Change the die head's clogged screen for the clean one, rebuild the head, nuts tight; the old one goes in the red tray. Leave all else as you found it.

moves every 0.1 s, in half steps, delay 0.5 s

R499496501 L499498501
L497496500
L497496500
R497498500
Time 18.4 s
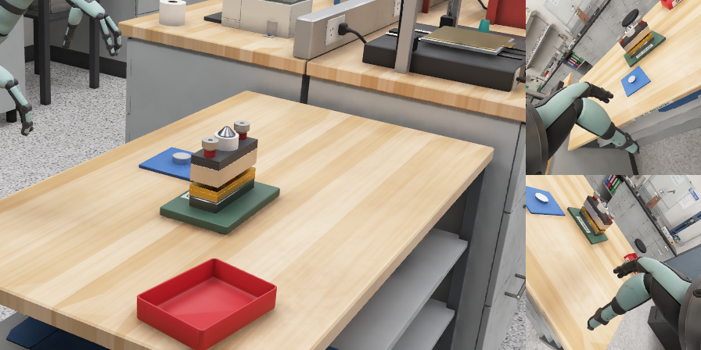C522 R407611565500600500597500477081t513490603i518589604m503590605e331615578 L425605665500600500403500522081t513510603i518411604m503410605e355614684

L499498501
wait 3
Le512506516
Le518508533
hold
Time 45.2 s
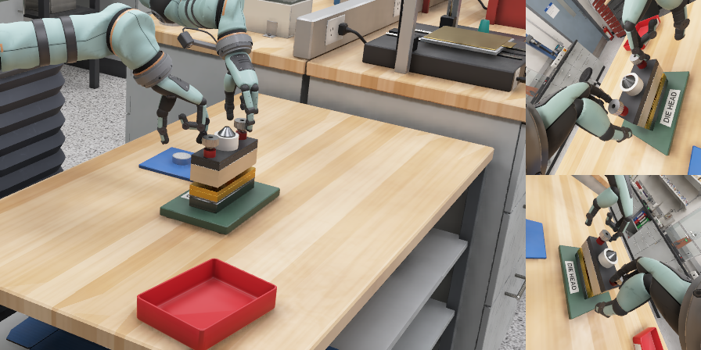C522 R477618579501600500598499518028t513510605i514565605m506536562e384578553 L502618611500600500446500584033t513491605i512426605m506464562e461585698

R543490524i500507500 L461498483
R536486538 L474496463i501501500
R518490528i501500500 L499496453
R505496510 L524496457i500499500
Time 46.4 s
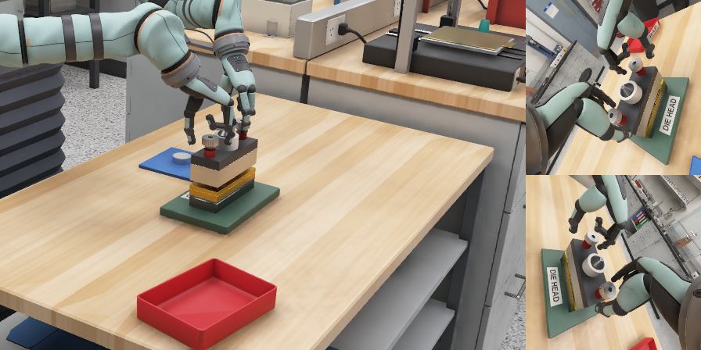C522 R489617580500600500599500517030t513510605i512569606m506536562e395575560 L502617605499600500446499584030t513490605i513432606m506464562e461582691

hold
hold
L499498501
hold
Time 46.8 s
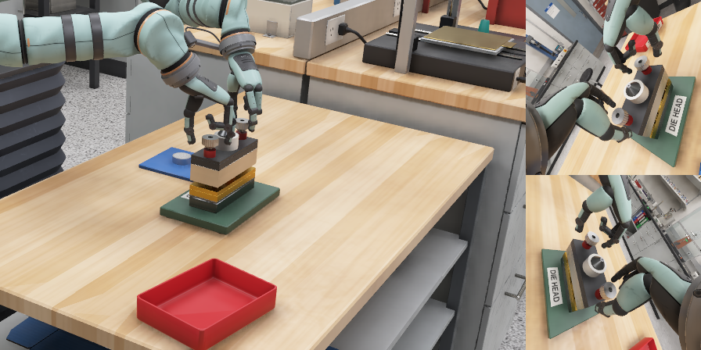C522 R489617580500600500599500517030t513510605i512569606m506536562e394575559 L502616605500600500446500584030t513490605i513432606m506464562e461582692

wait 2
R499498501t500505500i500496500 L499500501t499496500i500505500
R499500501 L500502503
Ri500495500 Lt500495500i500505500
R497498503t500504500i500495500 Lt500495500i500506500
Rt500504500i500494500 Li500506500
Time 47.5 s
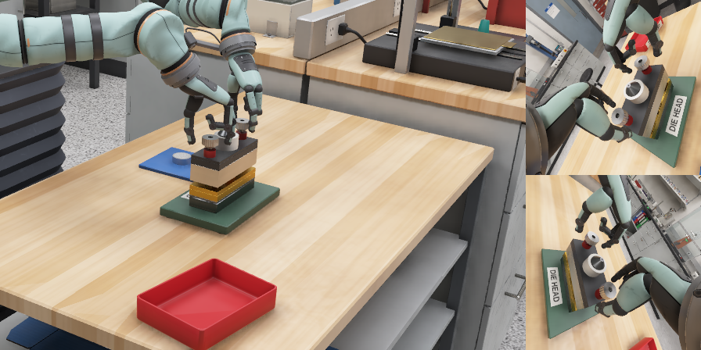C522 R489617580500600500599500517030t513510605i512569606m506536562e394575559 L503617605500600500446500584030t513490605i513432606m506464562e461582691

Rt500504500i500493500 Lt500495500i500507500
Rt499505500i500493500 Lt500495500i500507500
Rt499505500i500493500 Lt500494500i500507500
Rt500505500i500497500 Lt500494500i501507500
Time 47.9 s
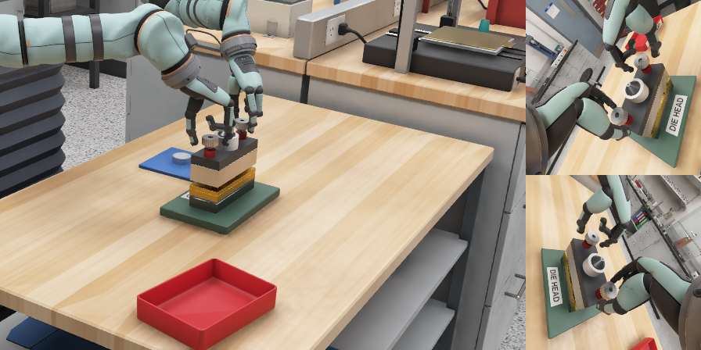C522 R489617580500600500599500517023t513515605i512564606m506536562e395575560 L503617605500600500446500584022t513486605i513438606m506464562e461582691

R499496501t500505499i500499499 Lt500496499i501505499
R497490500t501503499i501494498 L496490502t500492498i501509497m500500499
R497484500t501507498i502489497m500500499 L496484502t501487496i502513495m500500497
R499482501t501511497i502484496m500500497 L499482501i502514495
